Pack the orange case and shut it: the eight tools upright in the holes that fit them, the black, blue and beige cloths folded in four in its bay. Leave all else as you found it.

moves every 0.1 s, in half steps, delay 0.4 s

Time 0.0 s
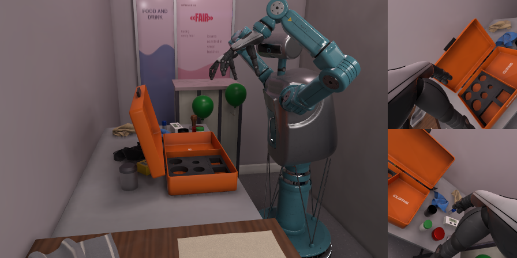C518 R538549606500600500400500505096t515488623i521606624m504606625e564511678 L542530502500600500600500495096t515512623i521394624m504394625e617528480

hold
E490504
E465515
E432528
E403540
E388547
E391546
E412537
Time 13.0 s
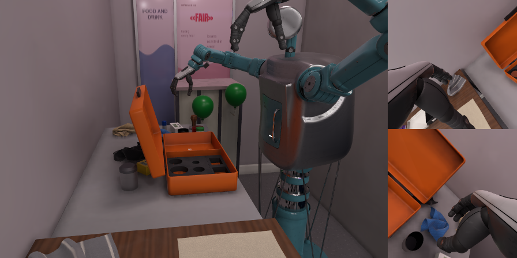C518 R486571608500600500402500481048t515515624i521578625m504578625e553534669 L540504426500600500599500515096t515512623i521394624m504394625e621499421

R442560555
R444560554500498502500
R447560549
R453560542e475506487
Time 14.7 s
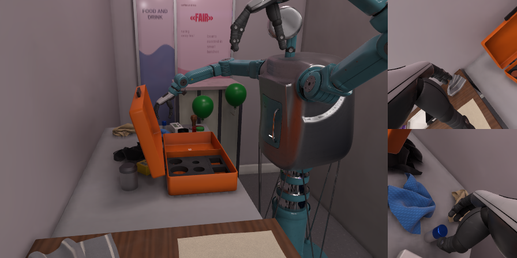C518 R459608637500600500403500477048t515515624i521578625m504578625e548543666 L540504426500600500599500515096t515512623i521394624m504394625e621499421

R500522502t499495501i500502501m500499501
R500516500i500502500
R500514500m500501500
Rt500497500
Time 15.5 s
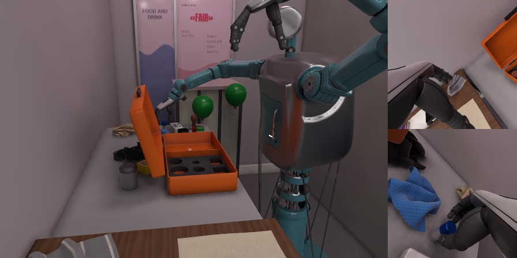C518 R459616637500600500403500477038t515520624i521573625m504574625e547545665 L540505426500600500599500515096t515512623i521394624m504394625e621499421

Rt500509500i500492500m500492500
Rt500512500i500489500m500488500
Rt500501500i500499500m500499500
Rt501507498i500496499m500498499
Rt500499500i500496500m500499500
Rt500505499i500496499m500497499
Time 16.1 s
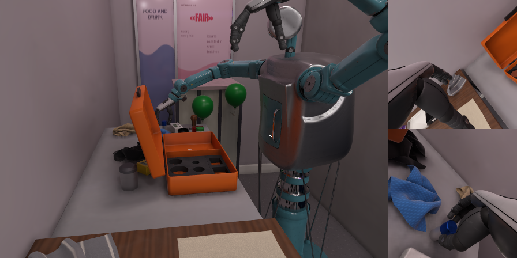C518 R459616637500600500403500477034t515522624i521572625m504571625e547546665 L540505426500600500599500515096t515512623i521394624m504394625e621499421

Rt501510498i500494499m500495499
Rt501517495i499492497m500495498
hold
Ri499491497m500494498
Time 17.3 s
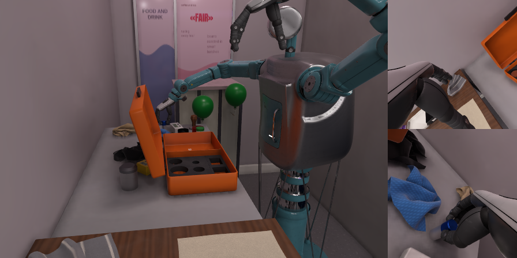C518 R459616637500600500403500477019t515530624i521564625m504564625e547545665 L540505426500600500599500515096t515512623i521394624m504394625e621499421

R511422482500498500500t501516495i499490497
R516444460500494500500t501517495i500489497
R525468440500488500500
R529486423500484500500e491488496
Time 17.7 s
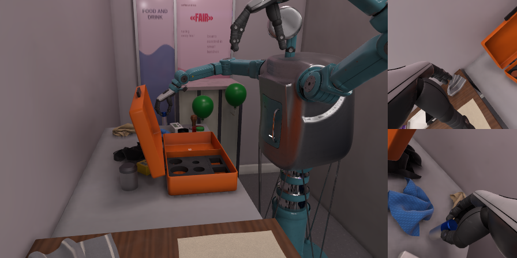C518 R460601636500600500403500477019t515530624i521564625m504564625e550542667 L540504426500600500599500515096t515512623i521394624m504394625e621499421

R534498414500484498500
R535500409500484498500
R535502409500484500500
R535502409500484500500
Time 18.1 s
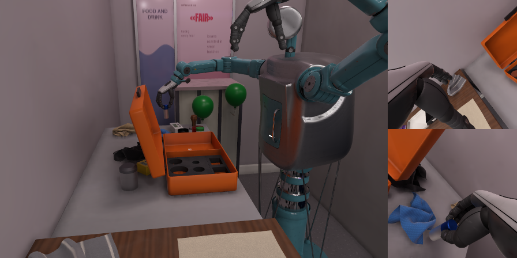C518 R464590626499600500404499471018t515530624i521564625m504564625e551539668 L540505426500600500599500515096t515512623i521394624m504394625e621499421

R535500409500484500500
R535500409500484500500
R535502409498484498500
R535502409498484498500
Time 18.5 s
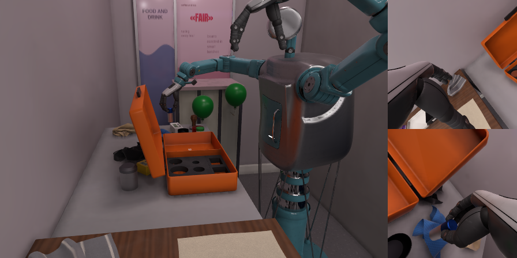C518 R471591607499600501408500460018t515530624i522564625m504564625e548538666 L540504426500600500599500515096t515512623i521394624m504394625e621500421

R535500411500484500500e460492465
R535500409500484500500t501511497i499493498m500495498e457490458
R533500410498484500500
R535502409498484498500
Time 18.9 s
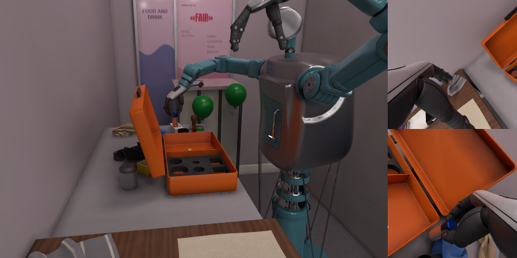C518 R479591587500600500414500450018t515530624i522564625m504564625e541538661 L540504426500600500599500515096t515512623i521394624m504394625e621500421

R535502411500484500500t502511497
R535502411500484500500
R535500409500484500500
R535500409500484500500e460494431
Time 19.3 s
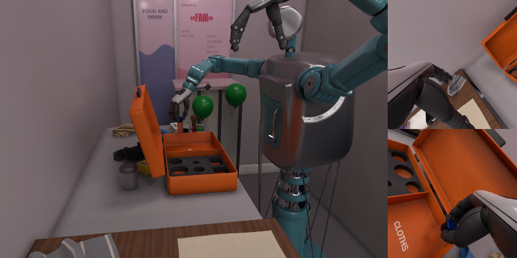C518 R486591568500600500420500440019t515530624i521564625m504564625e532537653 L540505425500600500599500515096t515512623i521394624m504394625e621499421

R533502410498486500500e465494425
R531508412498488500500
R532514414498490500500
R529524421
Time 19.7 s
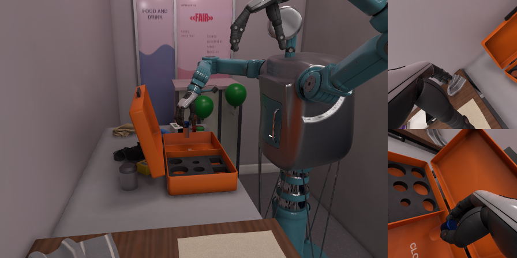C518 R494591549500600500428500431019t516530624i521564625m504564625e523537640 L540505426500600500599500515096t515512623i521394624m504394625e621499421

R523532432
R515538454500500500500
R509540474t500513496i499492497
R505538487t500514496i499491497m500495498
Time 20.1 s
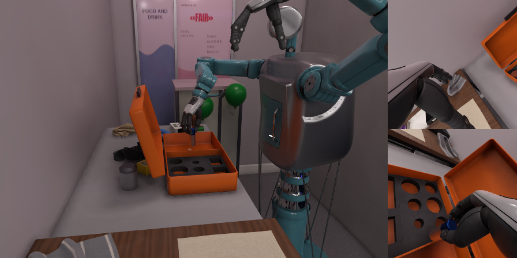C518 R501594530500600500434500425019t516530624i521564625m504564625e516537624 L540504426500600500599500515096t515512623i521394624m504394625e621499421

R501532494
R500518498t500511497i500493498m500496498
hold
hold
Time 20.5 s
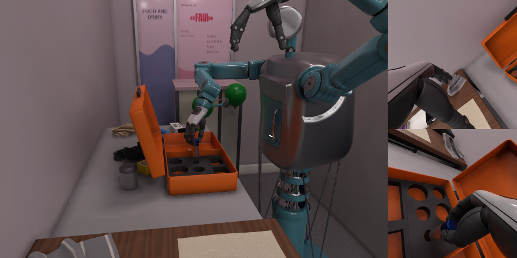C518 R504602521500600500434500425019t516530624i521564625m504564625e513542613 L540505426500600500599500515096t515512623i521394624m504394625e621499421

R502500500
hold
R500506500
R500510500
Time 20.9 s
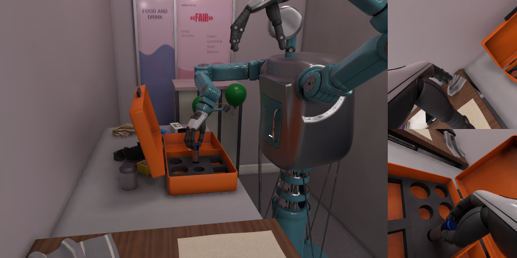C518 R504605520500600500434500425019t515530624i521564625m504564625e513545612 L540504426500600500599500515096t515512623i521394624m504394625e621499421

R500512500
R500510500
R500510500
R500512500
R500512500
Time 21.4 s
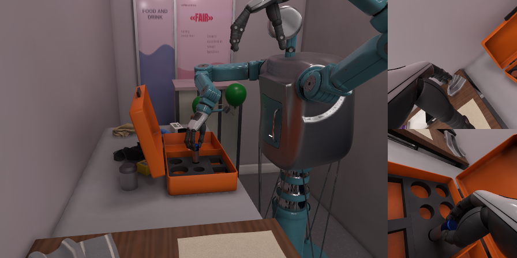C518 R504606520500600500434500425019t515530624i521564625m504564625e513546611 L540505426500600500599500515096t515512623i521394624m504394625e621499421

R498510500
R498510500
R500512500
R500512500
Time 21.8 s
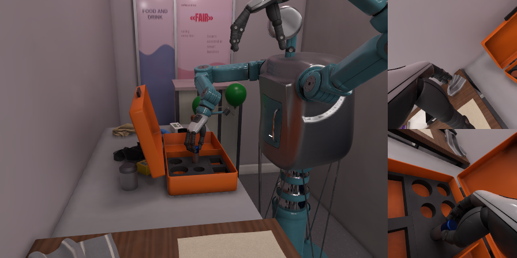C518 R504609520500600500434500425019t515530624i521564625m504564625e514548611 L540505426500600500599500515096t515512623i521394624m504394625e621499421

R500512500
R500512500
R500510500
R500508500
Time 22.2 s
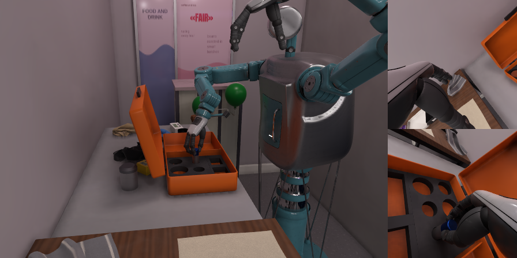C518 R504611520500600500434500425019t515530624i521564625m504564625e514549611 L540505426500600500599500515096t515512623i521394624m504394625e621499421

Rt501513496
R500500500t502516495i499491497m501495499
hold
R500500500
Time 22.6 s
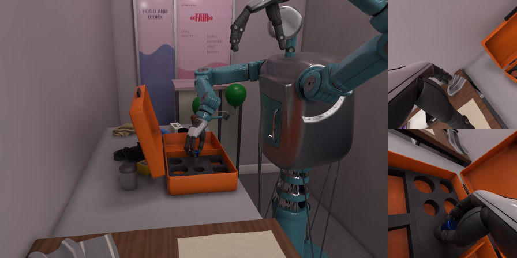C518 R504613520500600500434500425019t515530624i521564625m504564625e514551611 L540504426500600500599500515096t515512623i521394624m504394625e621499421

hold
hold
hold
Rt501509498i500495499m500497499
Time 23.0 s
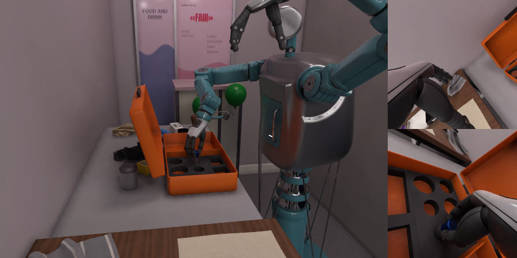C518 R504613520500600500434500425019t515530624i521564625m504564625e514551611 L540505426500600500599500515096t515512623i521394624m504394625e621499421

Rt500501500i500499500m500499500
Rt500499500i500501500m500501500
Rt500499500i500502500m500502500
Rt500499500i500502500m500503500
Rt500498500i500503500m500503500
Rt500491500i500508500m500508500
Rt500490500i500510500m500509500
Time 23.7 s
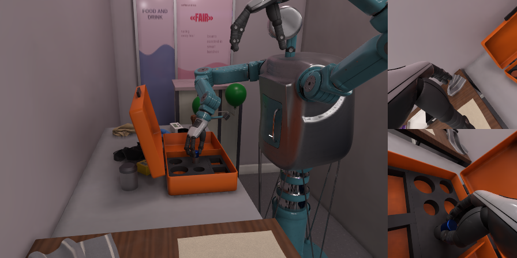C518 R504613520500600500434500425021t515528624i521564625m504565625e514550611 L540504426500600500599500515096t515512623i521394624m504394625e621499421

Rm500508500
hold
Rt500498500
hold
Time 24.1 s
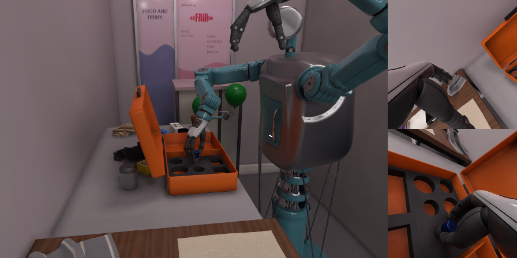C518 R504613520500600500434500425032t515523624i521570625m504571625e514551611 L540504426500600500599500515096t515512623i521394624m504394625e621499421

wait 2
R500478500t500498500i500502500m500502500
R500454502t500492500i500508500m500507500
R499438506t500487500i500513500m500512500
R495434515
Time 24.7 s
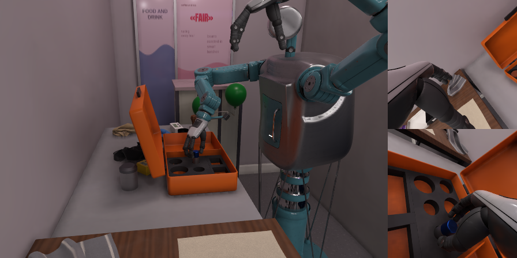C518 R504613520500600500434500425044t515517624i521576625m504577625e514551611 L540504426500600500599500515096t515512623i521394624m504394625e621499421

R491446538502504500500i500506500
R488466562502510500500
R486484580500512500500
R481494589500512500500
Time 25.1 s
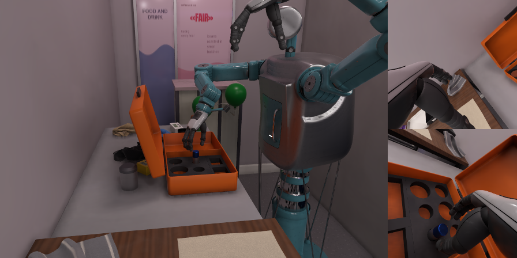C518 R504603521500600499434499425062t515508624i521586625m504586625e513546612 L540504425500600500599500515096t515512623i521394624m504394625e621499421

R480500594500512500500
R480500594502512500500
R480500596502512500500
R480500596500512500500
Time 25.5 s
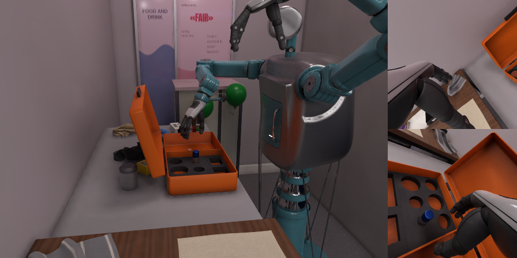C518 R501597535499600500429499430070t515504624i521589625m504589625e516540624 L540505425500600500599500515096t515512623i521394624m504394625e621499421

R480500594500514498500
R480500594502514498500
R480498594502512500500e557492562
R480498596500512500500e563492559
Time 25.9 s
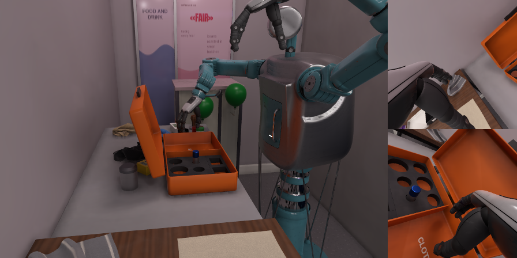C518 R497597556499600500423499436070t515504624i521589625m504589625e524540642 L540505425500600500599500515096t515512623i521394624m504394625e621499421

R480498594500512500500
R480500594502512500500
R480500594502512500500
R480500596500512500500
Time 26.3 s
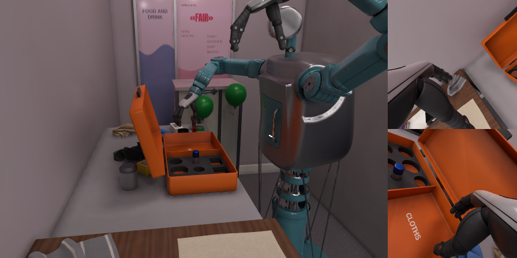C518 R492596576500600500417500444070t515504624i521589625m504589625e536540657 L540505425500600500599500515096t515512623i521394624m504394625e621499421

R482500595500514500500
R482498593500514500500
R480498594500512500500
R478500594500512500500
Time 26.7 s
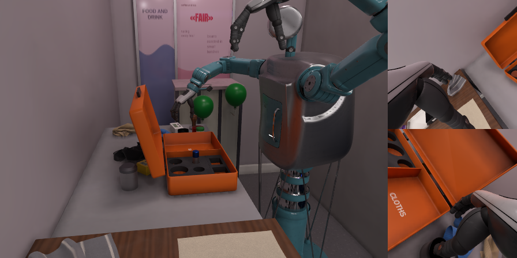C518 R488596596500600500413500451070t515504624i521589625m504589625e549540667 L540505425500600500599500515096t515512623i521394624m504394625e621499421

R480504594502512500500
R481510589502512500500
R480526584
R478540576500504500500
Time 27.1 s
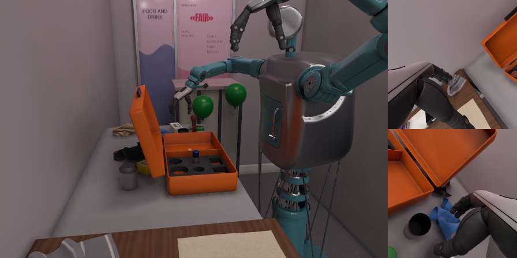C518 R484596616500600500408500460070t515504624i521589625m504589625e561540672 L540505425500600500599500515096t515512623i521394624m504394625e621499421

R483544558
R490530531
R498512509
hold
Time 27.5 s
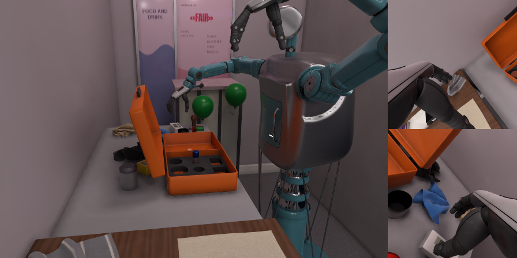C518 R480600635500600500406500466070t515504624i521589625m504589625e566541674 L540504425500600500599500515096t515512623i521394624m504394625e621499421

R500500500
hold
hold
hold
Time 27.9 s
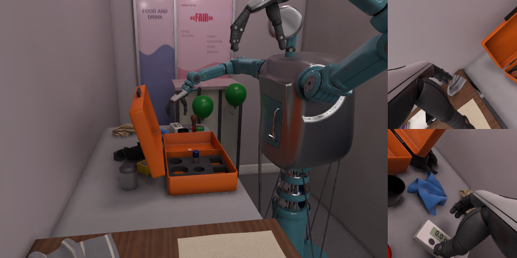C518 R478605641500600500406500467070t515504624i521589625m504589625e566541674 L540505425500600500599500515096t515512623i521394624m504394625e621499421

R502500498498502500500
R504500491492506500500
R505500485483510495500
R508498478474516493500
R509496474468522492500
R510492469459526488500
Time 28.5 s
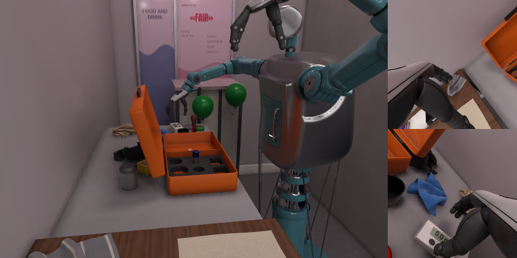C518 R478605641500600499405500468070t515504624i521589625m504589625e566541674 L540505426500600500599500515096t515512623i521394624m504394625e621499421

R509486464452532485500
R509482462445538482500
R507476462439542480500
R502470469432548477500
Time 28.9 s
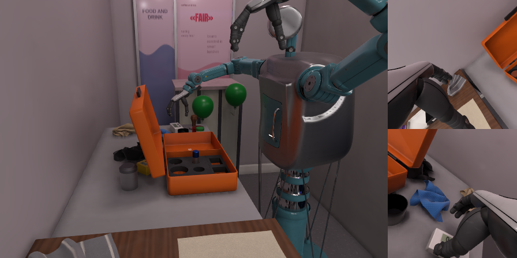C518 R480604635504598478402500481070t515504624i521589625m504589625e567541675 L540505426500600500599500515096t515512623i521394624m504394625e621499421

R495464475427554472500
R491460484422558467500
R485456495418562466500
R480456510413566462500
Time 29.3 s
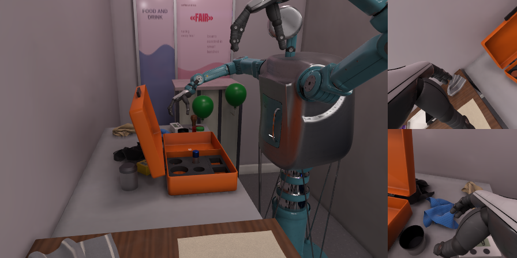C518 R481599625504579439401511508070t515504624i521589625m504589625e570541675 L540505426500600500599500515096t515512623i521394624m504394625e621499421

R477460527410570459500
R476468544407572455500
R477478558405574452500
R480490571402576450500
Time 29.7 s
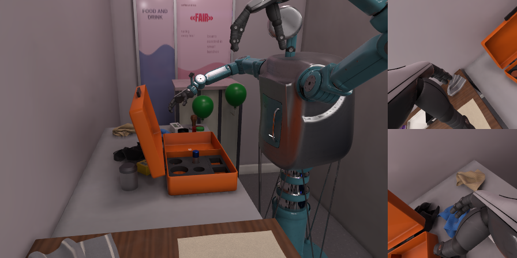C518 R478589622483533407418547532070t515504624i521589625m504589625e573541676 L540505426500600500599500515096t515512623i521394624m504394625e621499421

R486504582402578450500
R498520590403578452500
R508534592403580452500
R520546588403580452500
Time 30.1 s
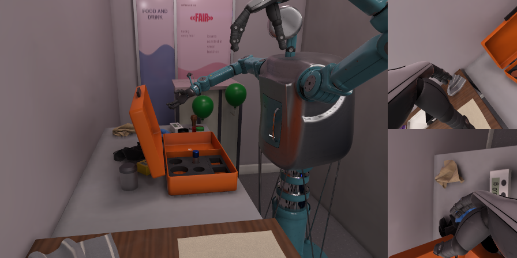C518 R471581633436485424458589517070t515504624i521589625m504589625e578540677 L540505426500600500599500515096t515512623i521394624m504394625e621499421

R526554580405582454500
R524556567406582458500
R518554547407582462500
R508550529407580464500
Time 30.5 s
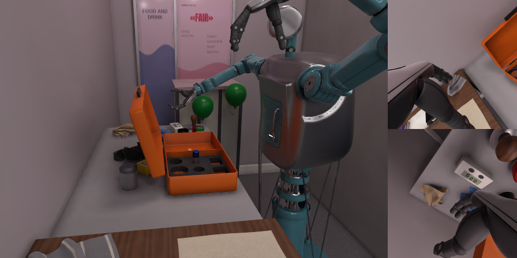C518 R470586654402482489487592463070t515504624i521589625m504589625e583539678 L540504426500600500599500515096t515512623i521394624m504394625e621499421

R499544506408578467500
R493538487412574469500
R490528471416570470500
R492522461423564471500
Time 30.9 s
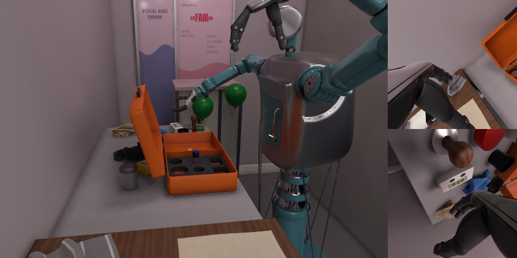C518 R475599669415526546473554420070t515504624i521589625m504589625e584538678 L540504426500600500599500515096t515512623i521394624m504394625e621499421

R493514455429558471500
R496508450438550474500
R496502450446544474500
R497500454454538476500
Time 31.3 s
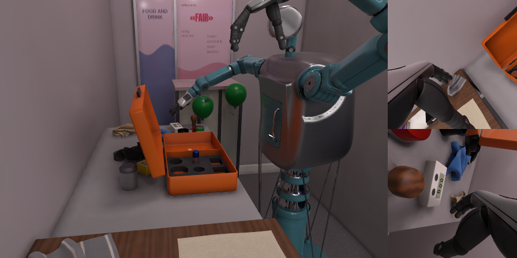C518 R475608666455574549436512424070t515504624i521589625m504589625e576540677 L540505426500600500599500515096t515512623i521394624m504394625e621499421

R498496458462530481500
R499496465468524484500
R499494474477518486500
R498496482486512491500
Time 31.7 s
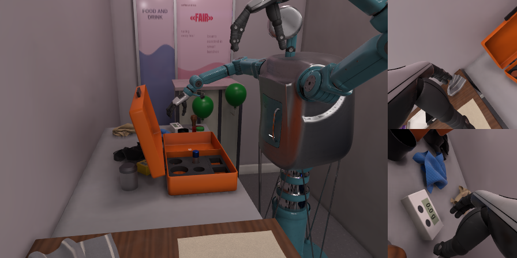C518 R476611655486597521413498450070t515504624i521589625m504589625e569542675 L540504426500600500599500515096t515512623i521394624m504394625e621499421

hold
R500500498498500500500
hold
R500500500500500500500
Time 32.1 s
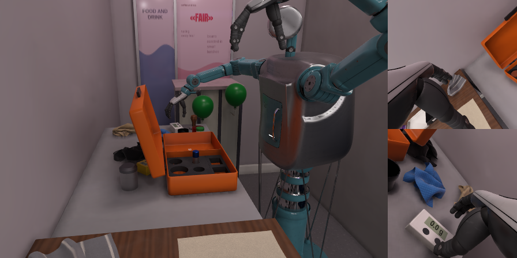C518 R476610647499600502406500465070t515504624i521589625m504589625e565543674 L540504426500600500599500515096t515512623i521394624m504394625e621499421

hold
R500506500
R502518500
R502532500
R500544500
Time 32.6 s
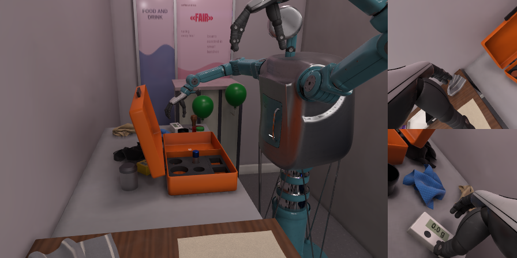C518 R476610646500600500406500466070t515504624i521589625m504589625e565543674 L540504426500600500599500515096t515512623i521394624m504394625e621499421

R500548502
R500542500
R500534500e489502496
R500528500
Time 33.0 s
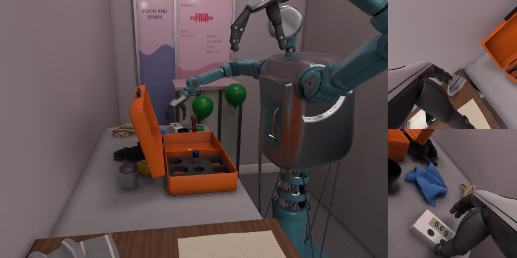C518 R476615646500600500406500466070t515504624i521589625m504589625e564544674 L540504426500600500599500515096t515512623i521394624m504394625e621499421

R500518500
hold
R500502502
hold
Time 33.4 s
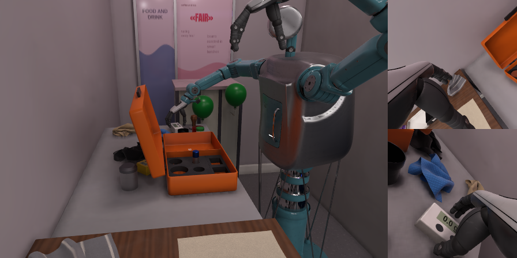C518 R476623646500600500406500466070t515504624i521589625m504589625e562545673 L540504426500600500599500515096t515512623i521394624m504394625e621499421

hold
Rt500507500i500495500m500495500
Rt500512500i500489500m500489500
Rt500513500i500488500m500488500
Rt500502500i500499500m500499500
Rt500508500i500496500m500498500
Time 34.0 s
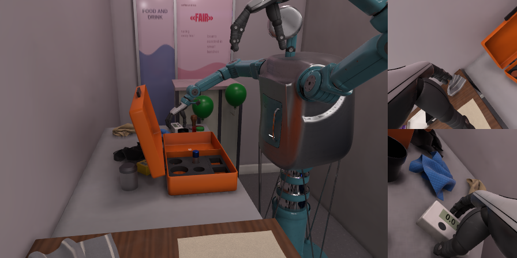C518 R476625647500600500406500466070t515504624i521589625m504589625e561546672 L540505426500600500599500515096t515512623i521394624m504394625e621499421

Rt501515498i500492499m500497499
Rt501520496i500487498m500493498
hold
Rt501519496i499486498m500492498
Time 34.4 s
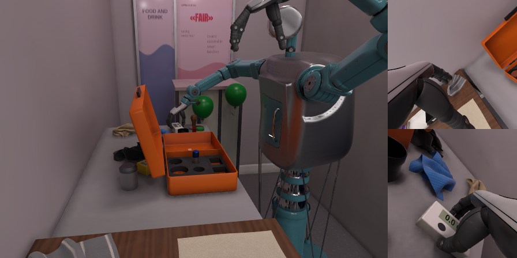C518 R476625647500600500406500466050t515514624i521580625m504580626e561546672 L540505426500600500599500515096t515512623i521394624m504394625e621499421

Rm500492499
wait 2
R500476500
R500448500
R500424498
R500410498
